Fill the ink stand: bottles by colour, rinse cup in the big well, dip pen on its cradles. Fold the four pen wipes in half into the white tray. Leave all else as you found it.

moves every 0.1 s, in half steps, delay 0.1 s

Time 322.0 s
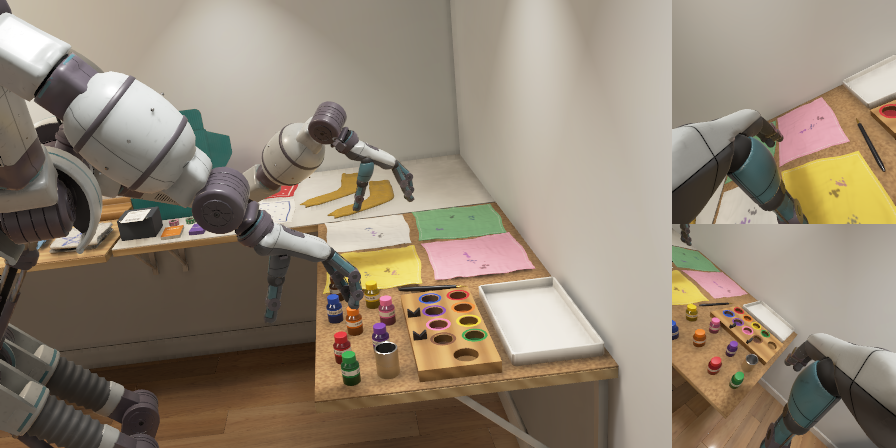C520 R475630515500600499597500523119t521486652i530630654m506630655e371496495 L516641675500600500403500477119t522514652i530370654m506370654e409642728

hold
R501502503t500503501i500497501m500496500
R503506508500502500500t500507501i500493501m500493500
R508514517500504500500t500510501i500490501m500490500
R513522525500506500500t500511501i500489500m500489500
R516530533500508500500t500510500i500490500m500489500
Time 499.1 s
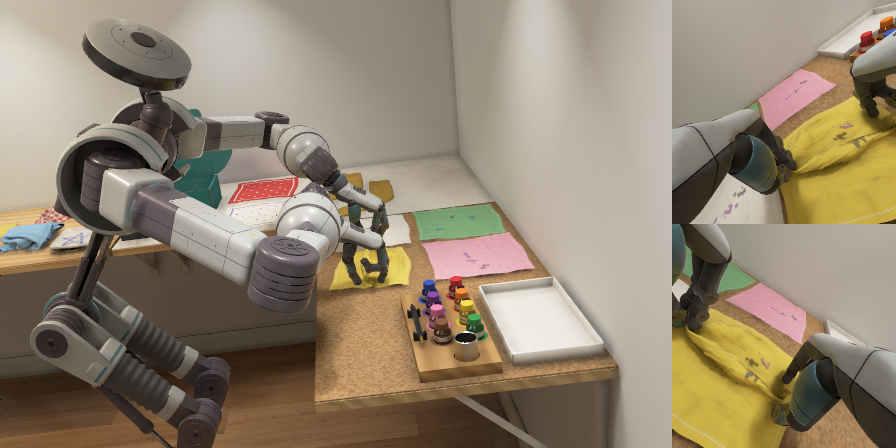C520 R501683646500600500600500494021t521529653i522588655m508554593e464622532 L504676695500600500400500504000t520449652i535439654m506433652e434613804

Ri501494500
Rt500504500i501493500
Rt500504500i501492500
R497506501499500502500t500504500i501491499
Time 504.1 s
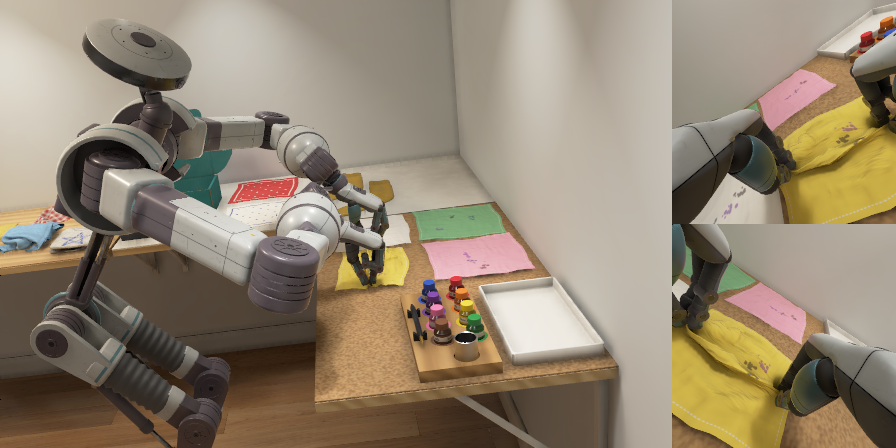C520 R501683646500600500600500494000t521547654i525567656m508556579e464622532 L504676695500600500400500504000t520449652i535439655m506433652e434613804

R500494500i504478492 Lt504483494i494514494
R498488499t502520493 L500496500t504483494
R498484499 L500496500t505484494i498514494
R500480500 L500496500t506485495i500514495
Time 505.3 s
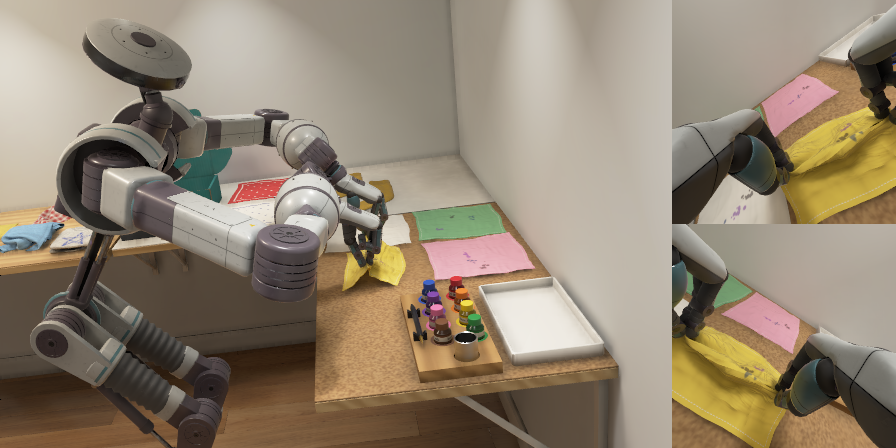C520 R501669646500600500600500494000t522547654i530566656m508555579e465616532 L504668695500600500400500504000t517451652i530440654m506432653e434610804

R500466500e506478501 L499464502
R500464500e507476503 L500464500
R500464500e506478501 L500466500
R500466500e505484502 L500466500
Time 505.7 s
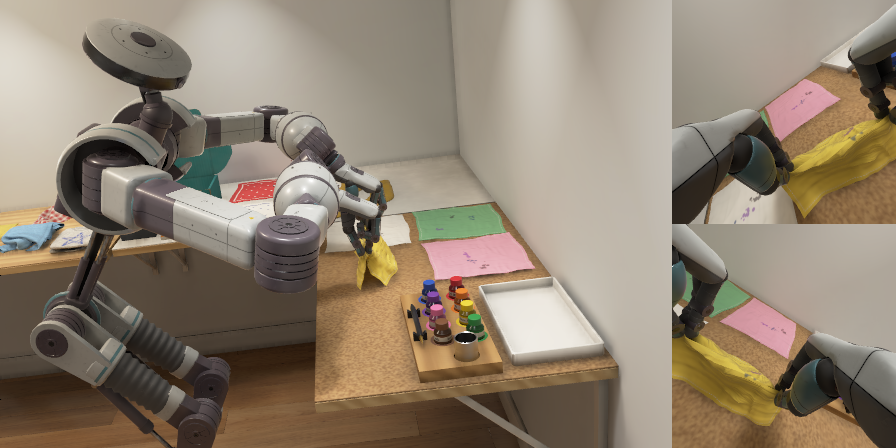C520 R501661646500600500600500494000t522547654i530566656m508555579e467612532 L504661695500600500400500504000t517451652i530440654m506432653e435607805

R500470500e505484502 L500468500
R500472500e504484500 L500472500
R500474500 L500476500
R500478500 L500480500
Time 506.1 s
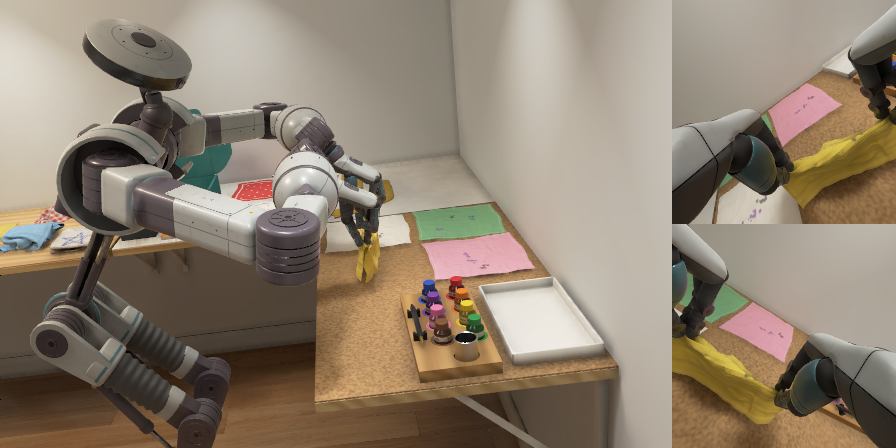C520 R500655646500600500600500494000t522547654i530566656m508555579e468609532 L504654695500600500400500503000t517451652i530440654m506432653e436605805

R500482500 L500482500e501488503
R500486500 L500484500e502486501
R500488500 L500488500
R500492500 L500492500
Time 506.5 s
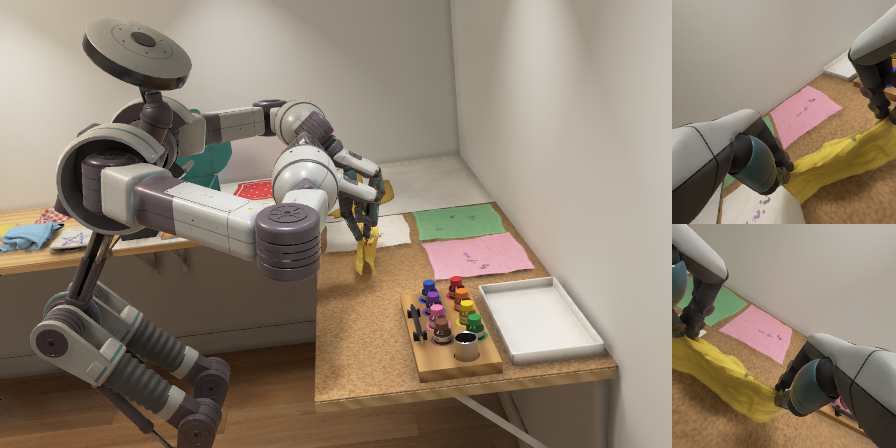C520 R500652646500600500600500494000t522547654i530566656m508555579e468607533 L504651695500600500400500503000t517451652i530440654m506432653e436602805

hold
R500498500
hold
hold
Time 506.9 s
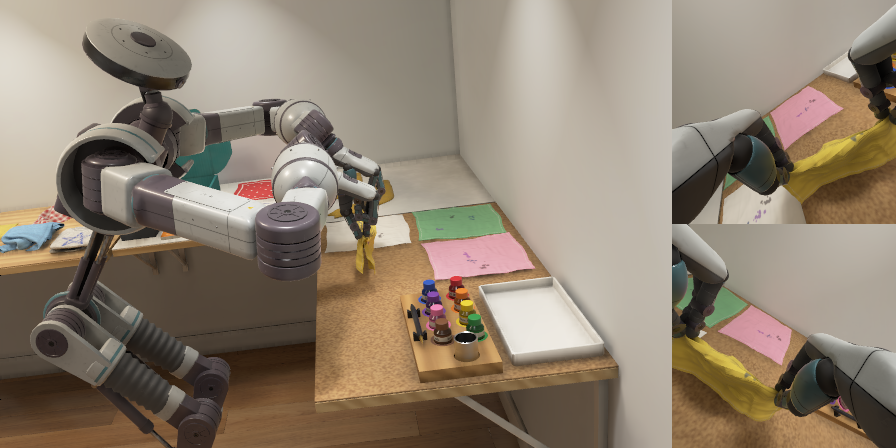C520 R500651646500600500600500494000t522547654i530566656m508555579e468606533 L504650695500600500400500503000t517451652i530440654m506432653e436602805

hold
hold
hold
hold
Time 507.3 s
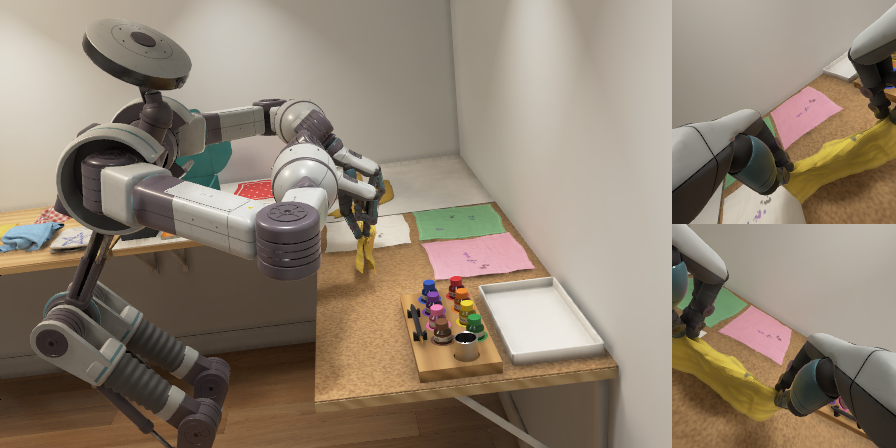C520 R500651646500600500600500494000t522547654i530566656m508555579e468606533 L504650695500600500400500503000t517451652i530440654m506432653e436602805

hold
hold
hold
hold
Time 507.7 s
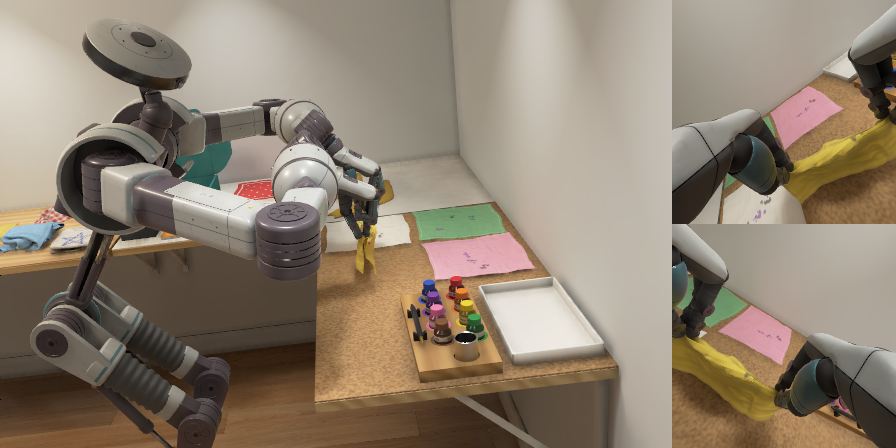C520 R500651646500600500600500494000t522547654i530566656m508555579e468606533 L504650695500600500400500503000t517451652i530440654m506432653e436602805

hold
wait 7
R505498498 L504500500
R512498499 L509498500
R519496497501500498500 L516496498501500498500
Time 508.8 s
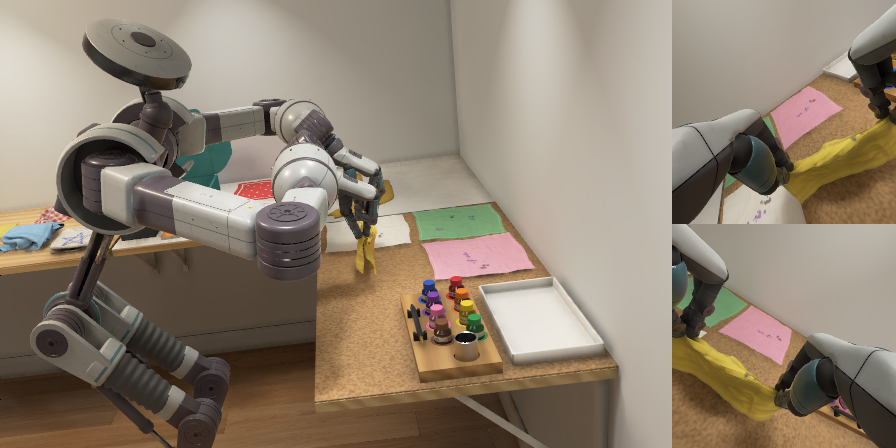C520 R501651646500600500600500494000t522547654i530566656m508555579e468606533 L505650695500600500400500503000t517451652i530440654m506432653e436602805

R523496497499498497500 L522496499
R529494498499498497500 L529494498499498497500
R537492497500498496500 L535492496499498497500
R546490496e500490496 L540492494500498496500
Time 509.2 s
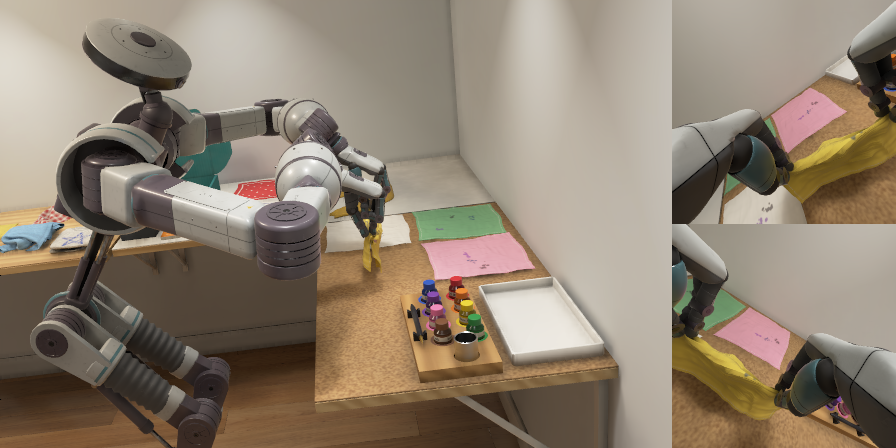C520 R505650645501600500600499495000t522547654i530566656m508555579e468606532 L508649695501600500400501503000t517451652i530440654m506432653e438602803

R551490494500498496500e500486496 L548490495500498496500
R560488494500498496500e501488498 L553488495500498496500
R564486494501498494500e500490496 L560488494500496496500
R569484494501496494500 L564488494499496493500e528494477
